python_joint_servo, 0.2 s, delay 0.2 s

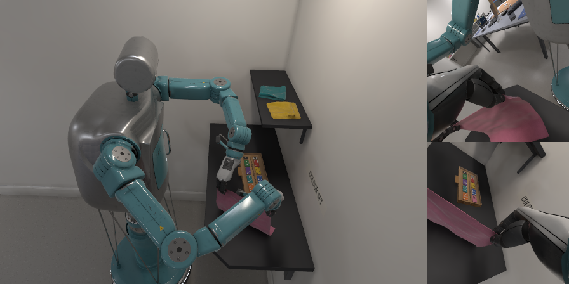R joints 61 42 -48 92 74 -70 -15, 555 -198 184, 0 0 -100, 63 78 0, 0, tips 17 44 124, 22 52 126, 5 40 121. L joints 97 8 -99 88 114 -51 -42, 388 -101 195, 0 0 -100, 37 93 0, 0, tips 14 -43 124, 21 -53 125, 5 -52 125. Torso joints 319. Base. Camera 345 -793 961, 0 79 -61, 100 2 3
right.servo_j([1.070, 0.737, -0.835, 1.599, 1.284, -1.221, -0.270])
right.gripper.move(0.000)
right.move_thumb(0.017, 0.044, 0.124)
right.move_index(0.022, 0.052, 0.126)
right.move_middle(0.005, 0.040, 0.121)
left.servo_j([1.691, 0.143, -1.732, 1.540, 1.998, -0.888, -0.728])
left.gripper.move(0.000)
left.move_thumb(0.014, -0.043, 0.124)
left.move_index(0.021, -0.053, 0.125)
left.move_middle(0.005, -0.052, 0.125)
torso.move(0.319)
base.move(0.000, 0.000, 0.000)

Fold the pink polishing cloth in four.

right.servo_j([0.980, 0.812, -0.816, 1.630, 1.307, -1.160, -0.326])
right.move_thumb(0.021, 0.082, 0.100)
right.move_index(0.017, 0.021, 0.109)
right.move_middle(0.006, 0.034, 0.117)
left.servo_j([1.660, 0.064, -1.785, 1.513, 1.957, -0.813, -0.688])
left.gripper.move(0.001)
left.move_thumb(0.017, -0.059, 0.117)
left.move_index(0.020, -0.042, 0.120)
left.move_middle(0.005, -0.047, 0.122)
torso.move(0.318)
